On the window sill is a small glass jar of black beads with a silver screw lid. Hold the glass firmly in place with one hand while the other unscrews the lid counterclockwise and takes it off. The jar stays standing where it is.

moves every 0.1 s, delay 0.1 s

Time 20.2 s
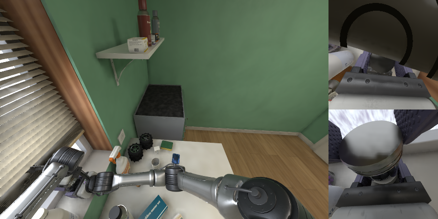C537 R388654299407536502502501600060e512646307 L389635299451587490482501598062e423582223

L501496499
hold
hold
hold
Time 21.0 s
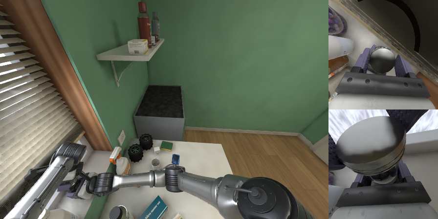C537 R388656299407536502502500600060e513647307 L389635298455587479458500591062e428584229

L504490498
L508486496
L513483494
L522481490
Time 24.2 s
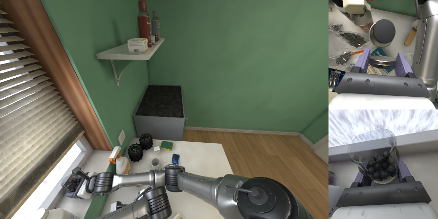C537 R388655299407536502502500600060e512646307 L470643275449586505510500600061e430572232

hold
hold
hold
hold
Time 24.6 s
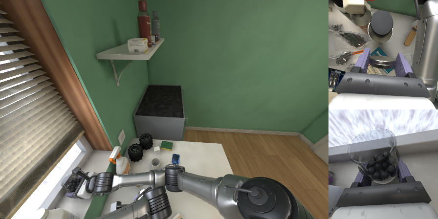C537 R388655299407536502502500600060e512647307 L470643275449586505510500600061e430572232

hold
hold
hold
hold
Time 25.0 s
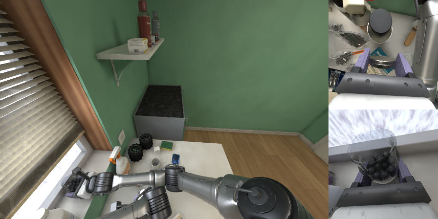C537 R388655299407536502502500600060e512647307 L470643275449586505510500600061e430572232

hold
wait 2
R500500500500500500517
hold
hold
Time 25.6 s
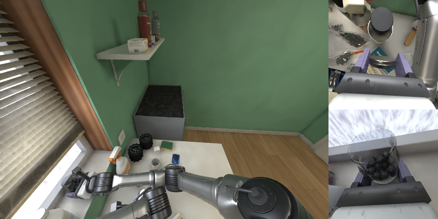C537 R388655299407536502502500600060e512647307 L470643275449586505510500600061e430572232

hold
hold
hold
hold
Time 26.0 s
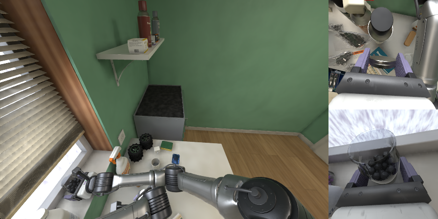C537 R388655299407536502502500600077e512647307 L470643275449586505510500600061e430572232

R501500500 L501501499500499500500
R503499500 L503502498500498499500
R507497500 L505505496500497497500
R511494500e510505500 L508507494500496495500
R515492500e513506501 L511511493500495493500
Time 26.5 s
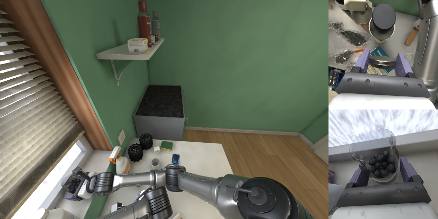C537 R390655299407536502502500600077e514647307 L471644274451587504507500600061e430573232

R518489500e515505504 L513514493500495493500
R519486502 L514517494501495493500
R518482502e513497514 L515518497501495494500
R517477504e512490522 L515520500500494493500
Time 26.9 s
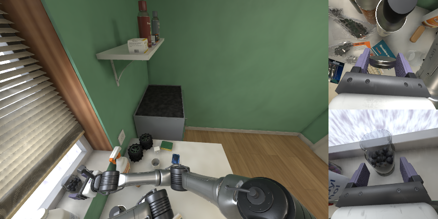C537 R397650299407536502502500600077e519649309 L476650271459591501500499600061e429580231

R517472507e510487524 L516522505500494493500
R516466510e508487522 L514523509501494493500e507527501
R517462511e507486521 L513522512501495494500e507534499
R519457515e508483524 L512522514501495494500e508534498
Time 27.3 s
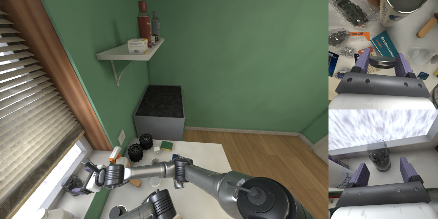C537 R404639302407536502502500600077e524645318 L482659273468595498492499600061e432589232

R523454519e510481526 L512522516501495493500e510533498
R528457519 L511522516501495493500e511534497
R533464518 L510521514500495493500e511530497
R535475515 L510518512500495494500
